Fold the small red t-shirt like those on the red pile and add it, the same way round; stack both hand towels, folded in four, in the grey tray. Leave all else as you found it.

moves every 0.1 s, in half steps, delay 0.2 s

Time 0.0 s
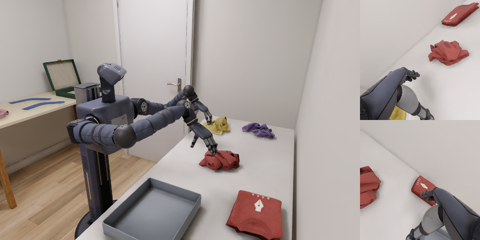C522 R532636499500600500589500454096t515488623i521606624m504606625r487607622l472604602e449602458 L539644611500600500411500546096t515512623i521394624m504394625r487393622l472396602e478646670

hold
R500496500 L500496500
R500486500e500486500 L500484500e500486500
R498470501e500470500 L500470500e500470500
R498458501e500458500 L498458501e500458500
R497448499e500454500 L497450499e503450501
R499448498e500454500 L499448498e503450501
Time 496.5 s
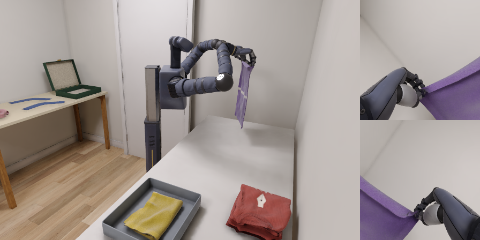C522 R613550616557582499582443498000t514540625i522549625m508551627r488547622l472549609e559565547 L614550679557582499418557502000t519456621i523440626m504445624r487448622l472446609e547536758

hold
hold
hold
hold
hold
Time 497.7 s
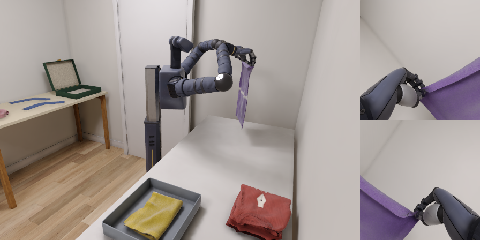C522 R612549614557582498582443496000t514540625i522549625m508551627r488547622l472549609e556565544 L615550676557582497418557504000t519456621i523440626m504445624r487448622l472446609e550536756

B500500448
B500500441
R499500498 B500500435
L499500498 B500500429
B500500425
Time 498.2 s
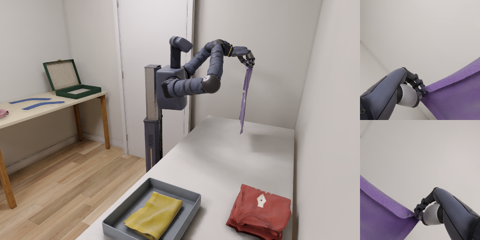C522 R602550590556582487580443481000t514540625i522549625m508551627r488547622l472549609e532565532 L616550651556582487420557519000t520456621i523440626m504445624r487448622l472446609e569536740

R497498499 B500500421
R497498499 B500500419
B500500418
B500500420
B500500421
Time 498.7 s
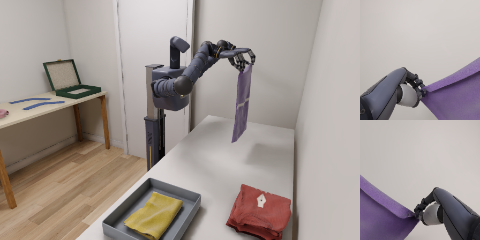C522 R579550558550582472571443459000t514540625i522549625m508551627r488547622l472549609e494565522 L610550612550582472429557541000t520456621i523440626m504445624r487448622l472446609e590536710

B500500424
B500500429
B500500435
B500500442
Lm500505498 B500500449
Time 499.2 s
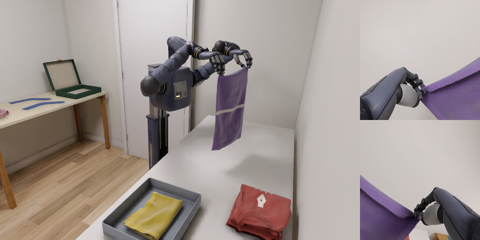C522 R547550534540582459557443441000t514540625i522549625m508551627r488547622l472549609e457565524 L592550578540582459443557559000t520456621i523440626m504446624r487448622l472446609e601536679

B500500457
R503500503 L501500504 B500500466
Lt499478489 B500500477
Ll500501500 B500500487
L503498503
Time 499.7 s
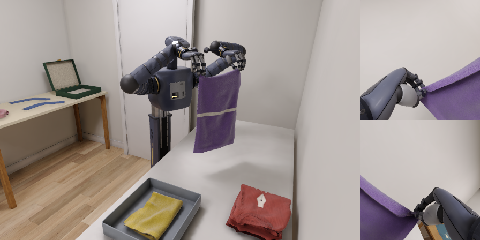C522 R527550525533582453547443432000t514540625i522549625m508551627r488547622l472549609e439565529 L578550561533582453454557568000t521456621i523440626m504446624r487448622l472446609e603536661

L503498503
hold
hold
R500500500
hold
